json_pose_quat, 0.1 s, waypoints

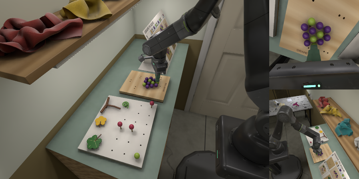R 500 -220 60, 0 0 -100, 52 -85 0, 0. Base. Camera 356 394 583, 31 -66 -69, -93 -37 -6
{"arm": {"position": [0.500, -0.220, 0.060], "rotation": [0.002, 0.963, 0.270, 0.001], "gripper": 0.000}, "base": [0.000, 0.000, 0.000]}

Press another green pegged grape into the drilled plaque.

{"arm": {"rotation": [-0.001, 0.963, 0.269, 0.000], "gripper": 0.036}, "base": [0.001, 0.000, 0.000]}
